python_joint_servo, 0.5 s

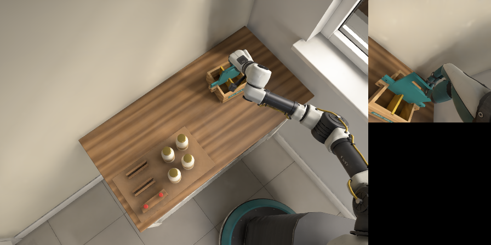R joints 12 54 75 13 -58 39, 444 -708 1022, 1 -31 -95, 71 -67 22, 2, tips 16 37 123, 22 54 126, 6 54 125, -9 40 61, -18 34 60. Torso joints 445. Base. Camera 496 -39 2170, 9 -30 -95, -97 -22 -2
arm.servo_j([0.204, 0.947, 1.308, 0.221, -1.012, 0.685])
arm.gripper.move(0.002)
arm.move_thumb(0.016, 0.037, 0.123)
arm.move_index(0.022, 0.054, 0.126)
arm.move_middle(0.006, 0.054, 0.125)
arm.move_ring(-0.009, 0.040, 0.061)
arm.move_little(-0.018, 0.034, 0.060)
torso.move(0.445)
base.move(0.000, 0.000, 0.000)

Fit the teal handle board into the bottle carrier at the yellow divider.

arm.servo_j([0.422, 0.851, 1.076, 0.239, -1.019, 0.466])
arm.gripper.move(0.000)
arm.move_thumb(0.019, 0.065, 0.111)
arm.move_index(0.020, 0.041, 0.120)
arm.move_middle(0.005, 0.041, 0.118)
arm.move_ring(-0.010, 0.040, 0.061)
arm.move_little(-0.017, 0.034, 0.060)
